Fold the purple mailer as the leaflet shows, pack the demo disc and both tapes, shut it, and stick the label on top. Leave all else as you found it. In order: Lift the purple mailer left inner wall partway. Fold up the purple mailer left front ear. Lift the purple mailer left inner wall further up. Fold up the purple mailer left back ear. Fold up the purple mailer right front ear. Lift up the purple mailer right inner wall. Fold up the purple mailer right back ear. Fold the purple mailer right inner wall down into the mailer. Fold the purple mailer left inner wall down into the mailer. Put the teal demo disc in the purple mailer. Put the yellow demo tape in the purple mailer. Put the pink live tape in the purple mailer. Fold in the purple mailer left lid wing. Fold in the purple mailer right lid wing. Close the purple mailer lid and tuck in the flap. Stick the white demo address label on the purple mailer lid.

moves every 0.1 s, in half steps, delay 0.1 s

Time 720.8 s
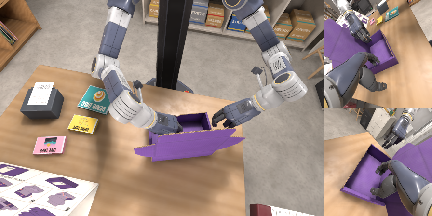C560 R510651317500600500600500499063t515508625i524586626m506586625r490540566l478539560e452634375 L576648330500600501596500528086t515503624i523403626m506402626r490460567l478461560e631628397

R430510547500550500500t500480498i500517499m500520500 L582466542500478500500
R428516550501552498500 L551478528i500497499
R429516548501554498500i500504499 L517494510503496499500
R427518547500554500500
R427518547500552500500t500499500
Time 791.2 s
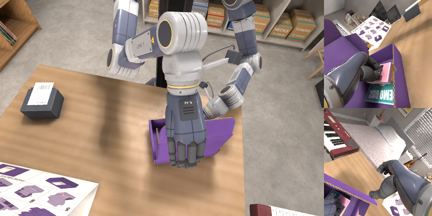C560 R522599287501600493516493401073t515503624i521591625m504592625r488593622l472596607e477605355 L528664320468593482582536545000t514452622i521446626m504450625r487449622l472447609e611645399

hold
R499502502
R499504502502500501500
R502526501513500501500 L499514502
R506550501524500503500 L499516502
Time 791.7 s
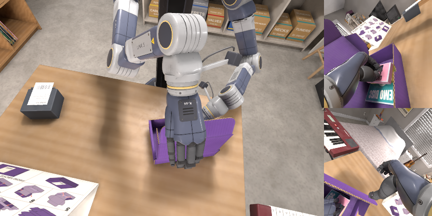C560 R522602287501600497516497401075t515502625i521592625m504591625r488593622l472593608e478605355 L528664320468593482582537545000t514452622i521446626m504450625r487449622l472447609e611645399

R506558506520500502500e503508502
R502554513512500503500t500502500i500499500m500499500r500498500l500499500
R494544522512500503500t500504500i500497500m500498500 L499516502
R493536531513500501500t500511500i500493500m500496500
R494532529513500501500t500518499i500489500m500494499
